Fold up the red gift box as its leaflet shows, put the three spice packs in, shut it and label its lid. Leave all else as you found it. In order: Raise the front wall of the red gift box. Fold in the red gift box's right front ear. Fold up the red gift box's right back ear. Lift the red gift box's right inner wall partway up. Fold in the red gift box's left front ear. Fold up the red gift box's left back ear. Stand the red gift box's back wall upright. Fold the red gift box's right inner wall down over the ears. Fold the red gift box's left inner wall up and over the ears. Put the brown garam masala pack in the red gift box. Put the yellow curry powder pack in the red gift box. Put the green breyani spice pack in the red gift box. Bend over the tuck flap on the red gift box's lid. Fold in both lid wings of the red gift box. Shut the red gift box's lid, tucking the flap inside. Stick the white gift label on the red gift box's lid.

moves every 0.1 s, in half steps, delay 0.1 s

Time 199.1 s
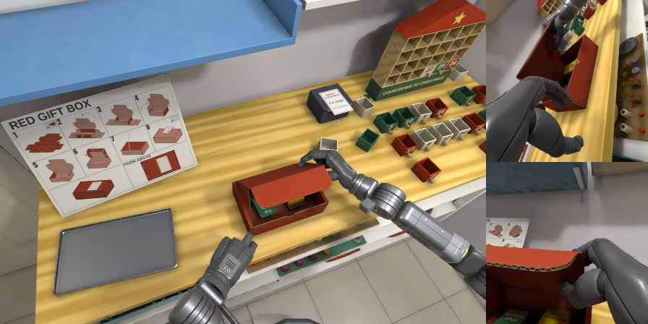C556 R543667362418552522481438576003t512540622i523558623m506558628r490543556l478542551e650677290 L499679304500592540441532426054t515488624i524419625m506419625r490459566l478461559e435646207

hold
L502500501
hold
L501474502496500499500
R504508501500500500500 L503430503490504493500
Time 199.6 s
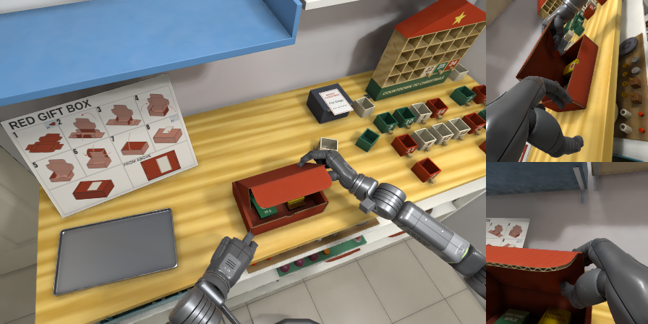C556 R543667362418552522481438576003t512540622i523558623m506558628r490543556l478542551e650677290 L499677304500592539441531426054t515488624i524419625m506419625r490459566l478461559e435645208

R504510499 L505396505485504487500
R505512497502500501500 L506386508481504486500
R505514495 L515396521485494486500
R505516495502500501500 L528416541489480487500
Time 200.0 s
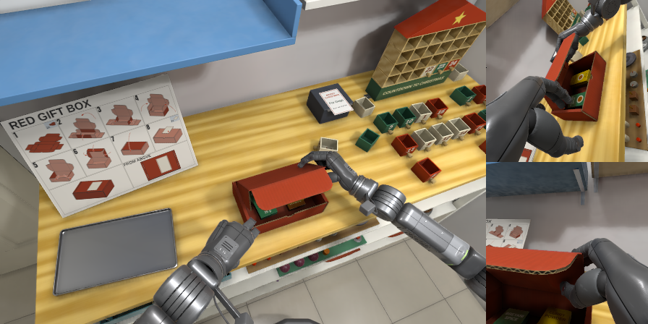C556 R543668361417551523481436574003t512540622i523558623m506558628r490543556l478542551e650678289 L501656306509595529443528423054t515488624i524419625m506419625r490459566l478461559e433637217

R505514497502500501500 L536440558495468488500
R505514497502500501500 L537456567498462491500
R505514497 L537466569500460494500
R502514499501500498500 L537466567500460494500e543492599
